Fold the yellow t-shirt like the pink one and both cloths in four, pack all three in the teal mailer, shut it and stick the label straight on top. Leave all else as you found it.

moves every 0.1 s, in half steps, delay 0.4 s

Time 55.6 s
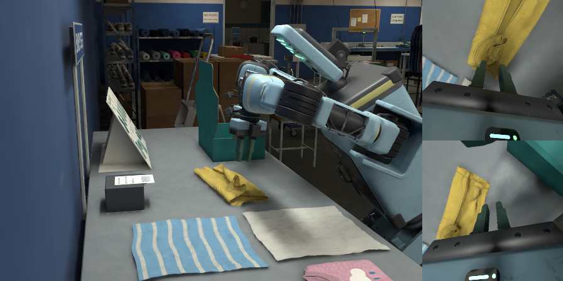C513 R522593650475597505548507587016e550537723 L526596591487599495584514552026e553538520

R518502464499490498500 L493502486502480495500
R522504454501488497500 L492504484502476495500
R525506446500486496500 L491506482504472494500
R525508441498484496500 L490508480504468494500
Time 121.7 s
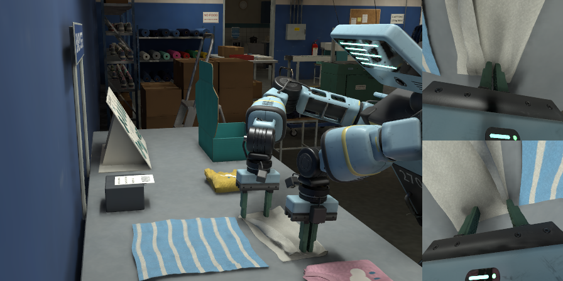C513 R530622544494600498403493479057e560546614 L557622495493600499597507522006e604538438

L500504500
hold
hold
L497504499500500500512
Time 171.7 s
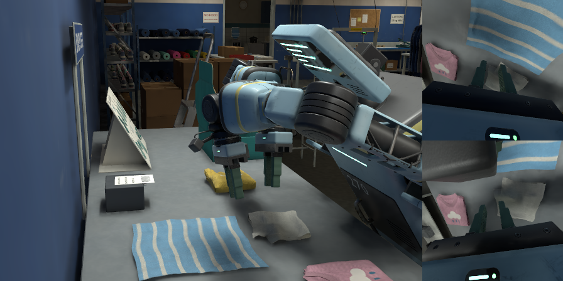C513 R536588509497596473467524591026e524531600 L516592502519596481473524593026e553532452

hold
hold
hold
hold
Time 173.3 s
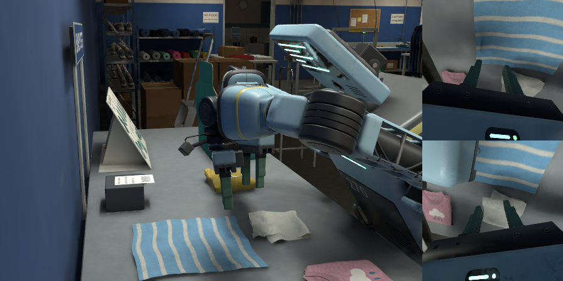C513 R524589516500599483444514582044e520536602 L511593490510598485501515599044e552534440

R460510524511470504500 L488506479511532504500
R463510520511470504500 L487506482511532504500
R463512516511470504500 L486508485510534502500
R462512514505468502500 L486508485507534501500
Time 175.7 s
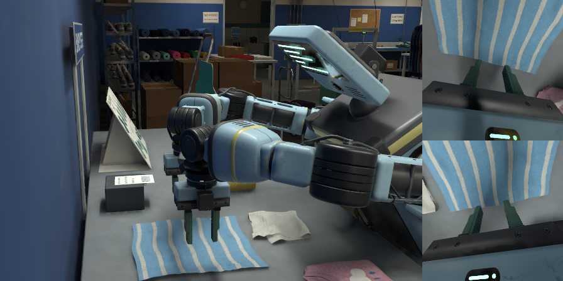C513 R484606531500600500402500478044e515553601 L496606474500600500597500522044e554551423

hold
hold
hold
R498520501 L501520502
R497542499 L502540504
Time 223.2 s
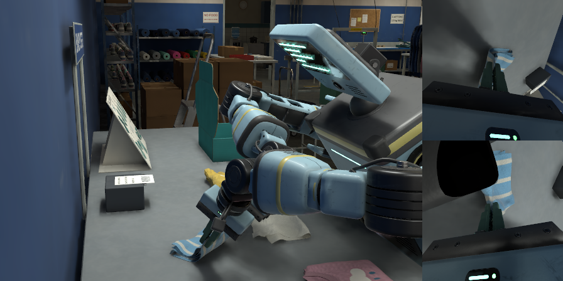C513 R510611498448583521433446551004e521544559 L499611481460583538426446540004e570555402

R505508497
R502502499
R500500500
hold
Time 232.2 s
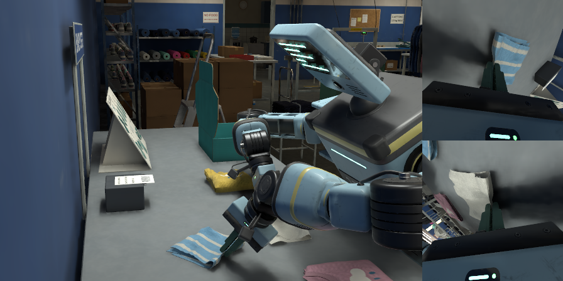C513 R542619536517580442493559580002e536578645 L509618486451581533433441545003e571558401

R498462492512498503500 L485448510488506484500
R500462491513498505500 L483448511488506486500
R499462489513496505500 L483450511488506486500
R498464487513494505500e476458460 L485450510488506484500
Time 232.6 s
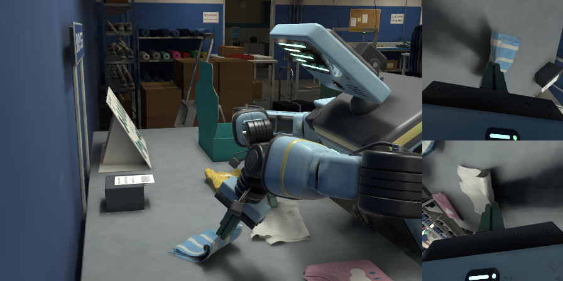C513 R542611534516585450492552585002e531573640 L507607487461588527427452549003e568549406

R500464487513494505500e478456455 L487448509488506484500
R500464487513496505500 L496446502488512486500e490468534
R500464487513496505500 L507448492490516489500
R499464485516496505500 L519454480492518493500
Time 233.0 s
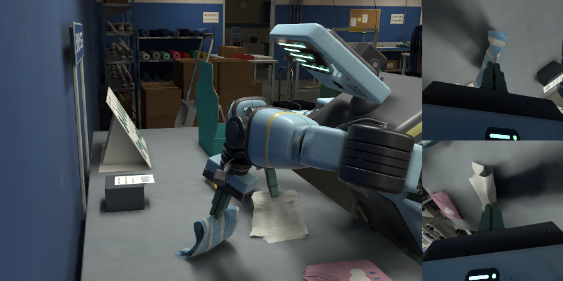C513 R542603532514590459488543589002e525566632 L503596489472594521425466557003e563542414

R499466485515494504500 L528462471495518494500
R498464483513496505500 L532464464496518495500
R498464483512496505500 L533472464496516497500
R498464483509498505500 L535474463496516497500
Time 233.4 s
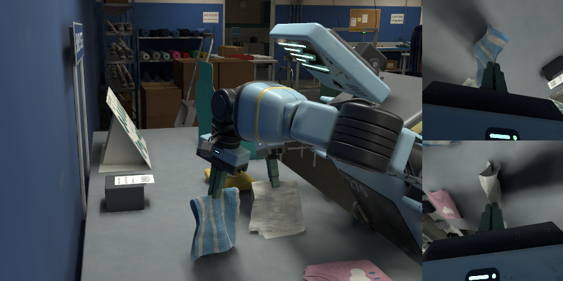C513 R542595529512594469484533593002e521557622 L504585489483597515428478566003e560536421

R496466482507500505500 L537474462496514497500
R493466481507500505500 L539478461496514495500
R492466479506500504500 L539478461496516495500
R491466478506500504500 L537478462496516497500
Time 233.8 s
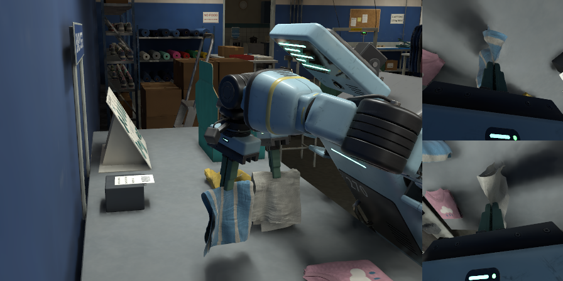C513 R542587525510597479480523595002e519549612 L510577481488598514437481576003e565534416

R491466478507500505500 L538478464496516497500
R491468478507500505500 L540478463496516497500
R490470476507500505500 L540478463497516499500
R489470474506500504500 L540480463496514502500e539496474
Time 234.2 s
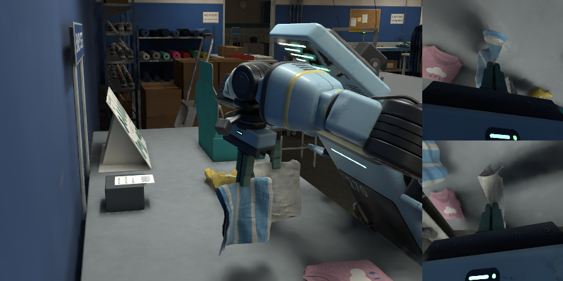C513 R540579521507598484479517596002e518543604 L519572473491599512446485583003e572533410

R489470474505500502500 L541480465496514502500
R489472474505498502500 L541482465497516499500
R488474470 L541482465497516499500
R487476469503500501500 L542484464496514500500
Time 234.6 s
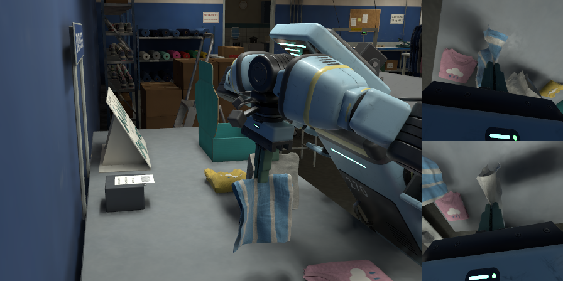C513 R538572516503599489479511597002e519537596 L527568465493599511456487589003e579534404

R487478469503500501500 L542486464496514502500
R488480470503500501500 L540488467498514501500
R489482474503500501500 L537490471498512501500
R490486480503500501500 L529492477497510499500e521516483
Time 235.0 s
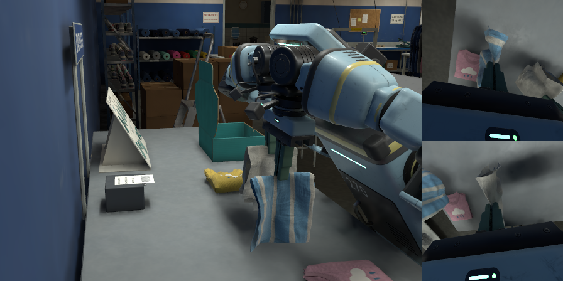C513 R536566510502600492478508597002e520533588 L536564457493599509467489594003e587534398

R492490484 L521494483497508499500e510516488
R496496491501500502500 L511500490e502512495
L504500498e501504497
hold
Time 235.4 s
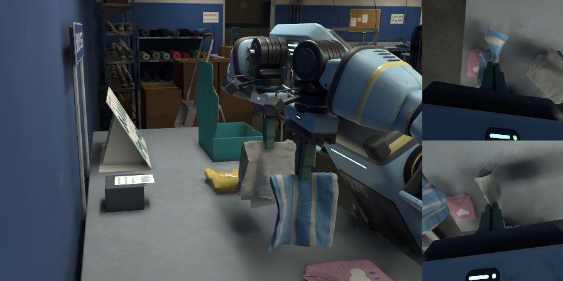C513 R533562504502600495478506597002e522531581 L545561450493599508476491597003e595536393

hold
hold
hold
hold
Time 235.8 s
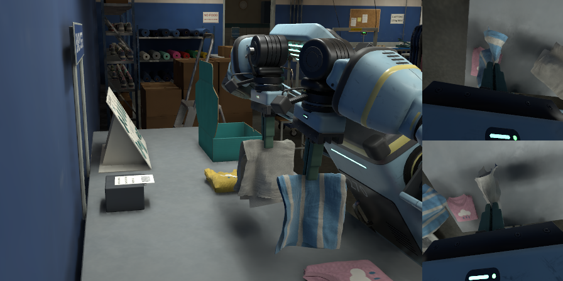C513 R533561502501600495478505597002e523530578 L547561448493600507478492597003e596539392

hold
hold
hold
hold
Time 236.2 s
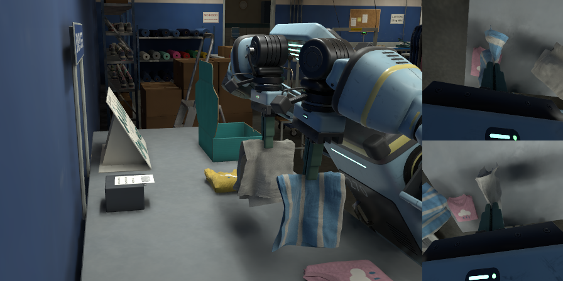C513 R532561502501600495478505597002e523530578 L547561448493600507478492597003e596539392

hold
hold
hold
hold
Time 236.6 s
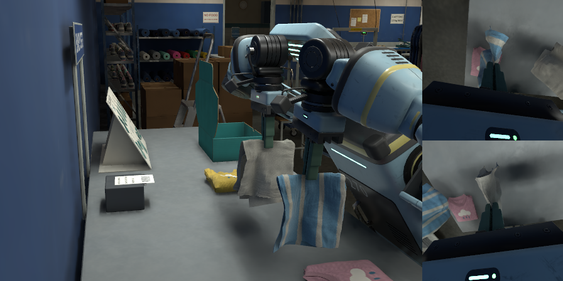C513 R532561502501600495478505597002e523530578 L547561448493600507478492597003e596539392

hold
hold
hold
hold
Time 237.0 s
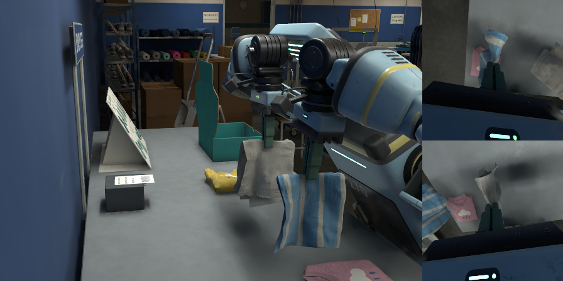C513 R532561502501600495478505597002e523530578 L547561448493600507478492597003e596539392

hold
hold
hold
hold
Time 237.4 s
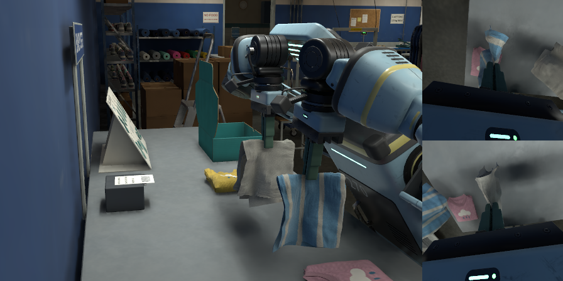C513 R532561502501600495478505597002e523530578 L547561448493600507478492597003e596539392

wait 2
B498497500
B495493500
B492488500
B488483500
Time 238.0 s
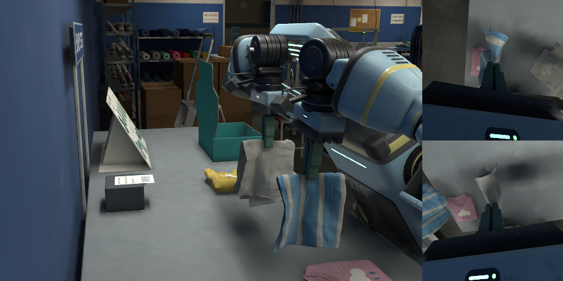C513 R532561502501600495478505597002e523530578 L547561448493600507478492597003e596539392

B485478500
B483474500
B481471500
B479468500
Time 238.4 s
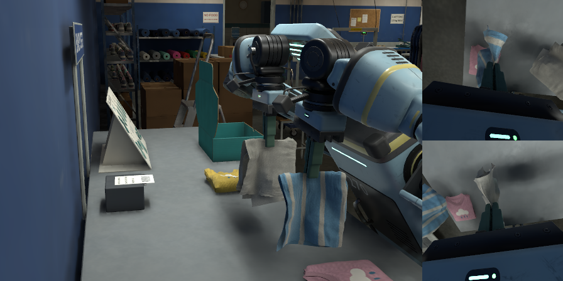C513 R534561506501600495478505597002e524530581 L549561452493600507478492597003e597539395

B477466501
B475464501
B475463500
B475463500
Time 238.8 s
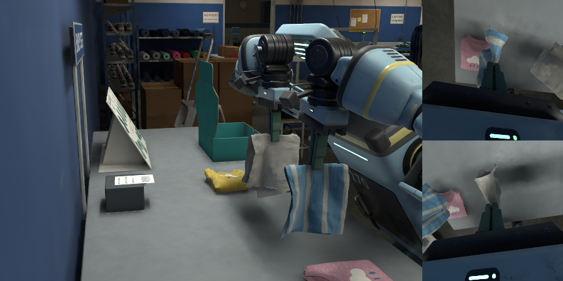C513 R539561520501600495478505597002e529530593 L554561465493600507478492597003e602539407

B476464500
B477465500
B478467500
B479470500
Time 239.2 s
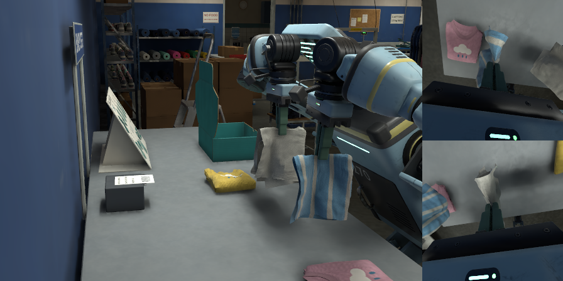C513 R546561537501600495478505597002e535530611 L561561483493600507478492597003e609539425

B481473500
B484477500
B487481500
B491485500
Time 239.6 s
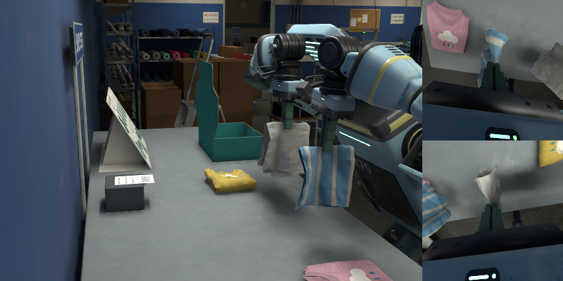C513 R553561554501600495478505597002e542530628 L567561500493600507478492597003e615539442

B494490500
hold
B499499500
B500498500
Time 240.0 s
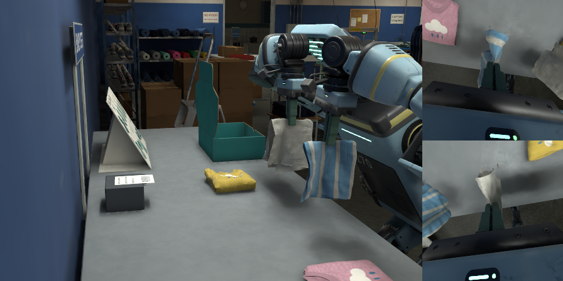C513 R557561565501600495478505597002e547530640 L572561511493600507478492597003e620539454

B500495501
B500492500
B500490500
B500488500
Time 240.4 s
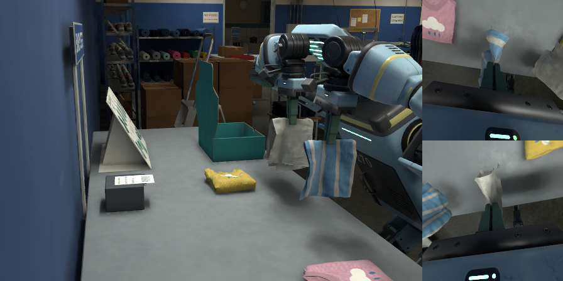C513 R558561567501600495478505597002e548530643 L572561513493600507478492597003e621539457

B500485500
B500483500
B500481500
B500480500
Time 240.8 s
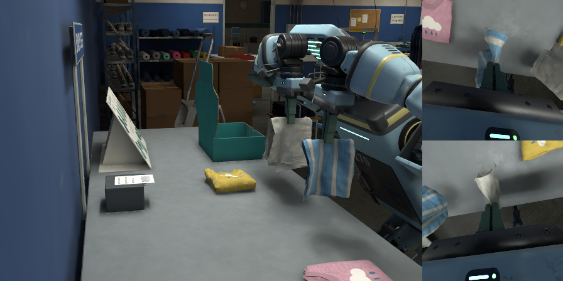C513 R557561570501600495478505597002e547530646 L571561516493600507478492597003e621539459

B500478500
B500476500
B500473500
B500472500
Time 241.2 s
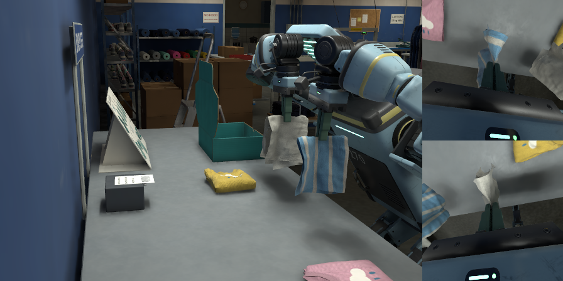C513 R555561578501600495478505597002e545530653 L570561524493600507478492597003e619539466

B500470500
B500469500
B500468501
B500466501
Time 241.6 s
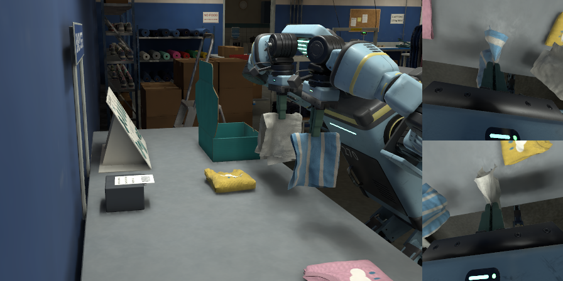C513 R553561588501600495478505597002e543530663 L567561534493600507478492597003e617539477

B500464500
B500464500
B500463500
B500462500
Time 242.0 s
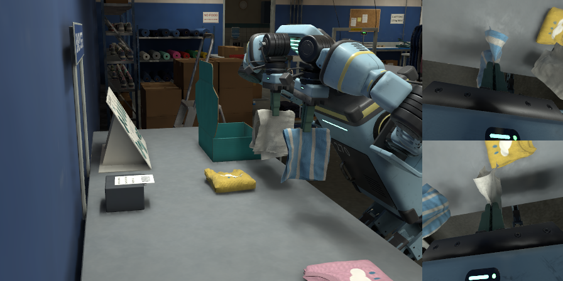C513 R550561602501600495477505597002e540530676 L564561548493600507478492597003e614539490

B500461500
B500460500
B500460500
B500460500
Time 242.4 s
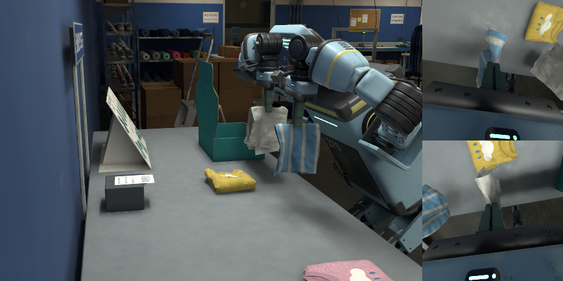C513 R546561617501600495478505597002e536530691 L561561563493600507478492597003e610539505

B500460500
B500460500
B500460500
B500460500
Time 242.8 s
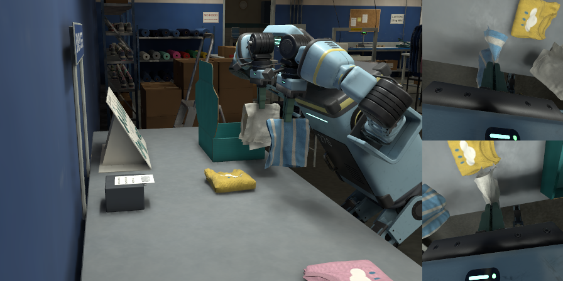C513 R542561634501600495477505597002e533530708 L557561580493600507478492597003e606539522

B500460501
B500461501
B500462500
B500463500
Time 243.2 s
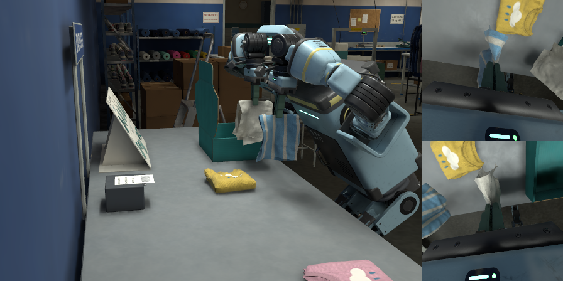C513 R538561651501600495478505597002e529530725 L553561597493600507478492597003e603539539

B500464500
B500464500
B500465500
B500467500
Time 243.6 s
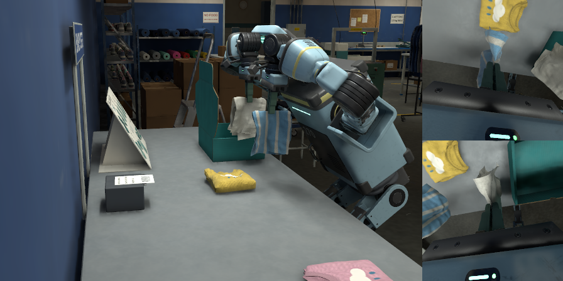C513 R534561668501600495477505597002e525530742 L549561614493600507477492597003e599539556

B500469500
B500470500
B500472500
B500473500
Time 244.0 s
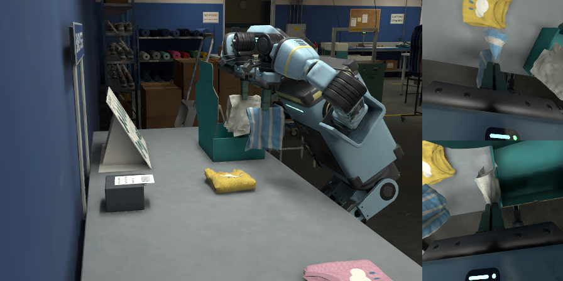C513 R531561683501600495477505597002e521530757 L546561629493600507477492597003e595539571

B500475500
B500477500
B500479500
B500481500
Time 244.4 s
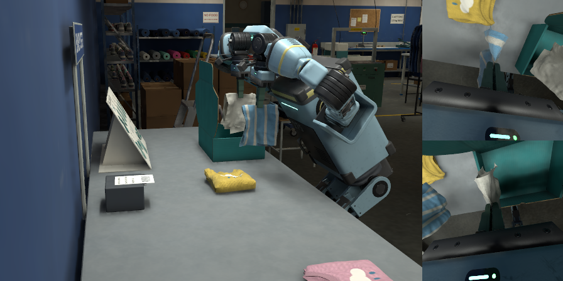C513 R528561695501600495477505597002e518530770 L543561642493600507477492597003e592539584

B500484500
B500486500
B500488501
B500490501
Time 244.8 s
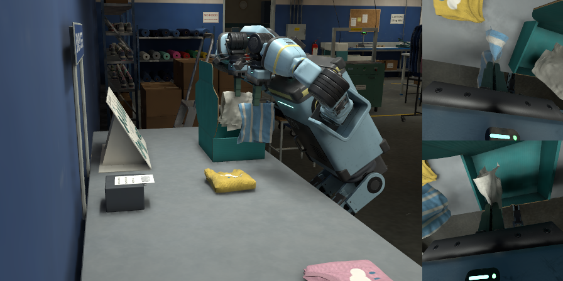C513 R526561705501600495477505597002e516530780 L540561651493600507477492597003e590539594

B500492500
B500494499
hold
hold
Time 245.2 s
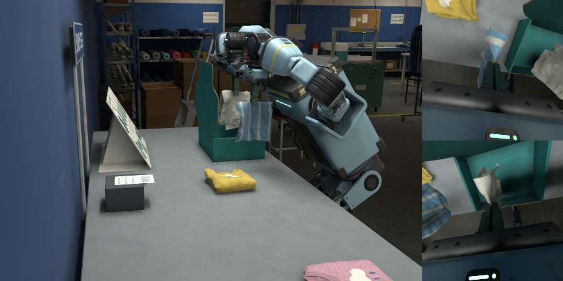C513 R524561711501600495477505597002e514530786 L539561657493600507477492597003e589539600

hold
hold
hold
hold
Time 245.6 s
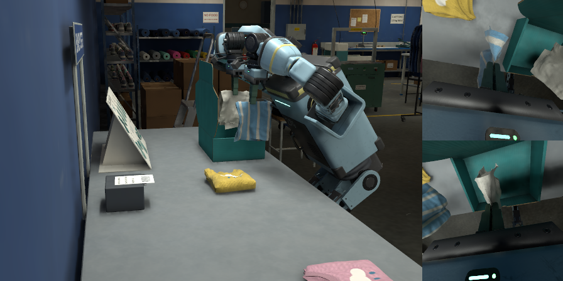C513 R524561713501600495477505597002e514530789 L539561659493600507477492597003e588539602

hold
hold
hold
hold
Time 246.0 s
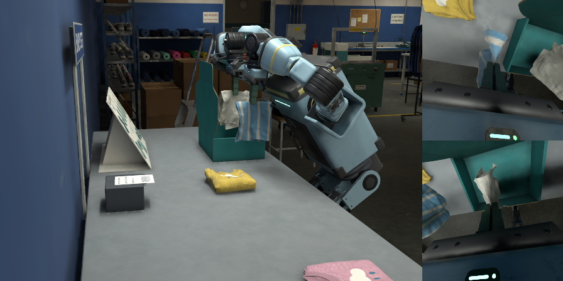C513 R524561713501600495477505597002e514530788 L539561659493600507477492597003e588539602

hold
hold
hold
hold
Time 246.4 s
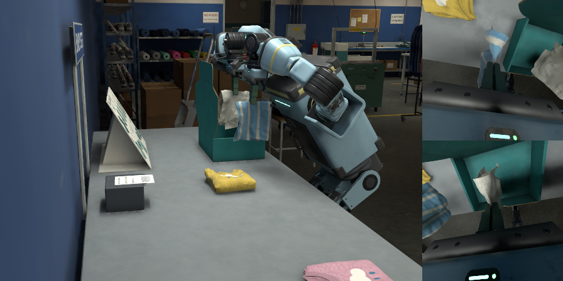C513 R524561713501600495477505597002e514530788 L539561659493600507477492597003e588539602

hold
hold
hold
hold
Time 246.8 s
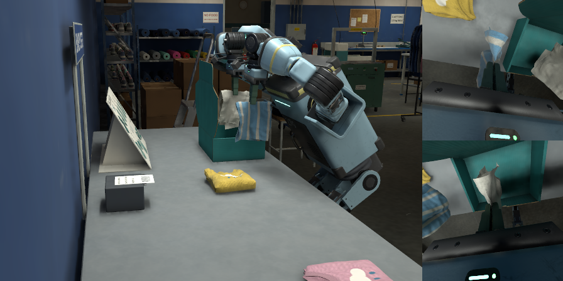C513 R524561713501600495477505597002e514530788 L539561659493600507477492597003e588539602

hold
hold
hold
hold
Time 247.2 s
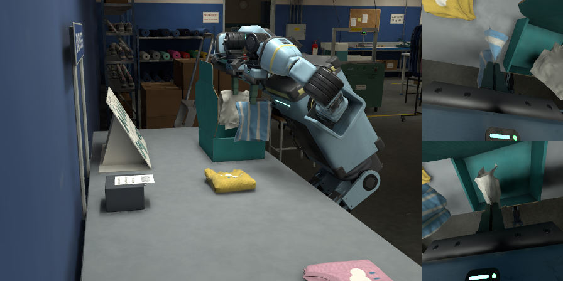C513 R524561713501600495477505597002e514530788 L539561659493600507477492597003e588539602

hold
hold
hold
hold
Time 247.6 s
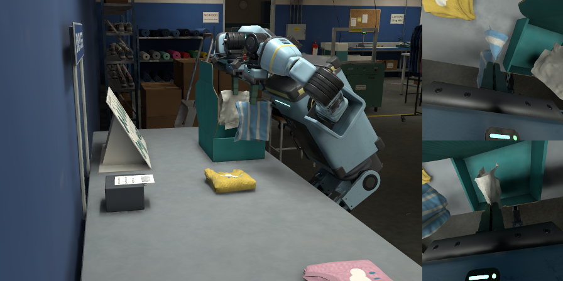C513 R524561713501600495477505597002e514530788 L539561659493600507477492597003e588539602

hold
hold
hold
hold
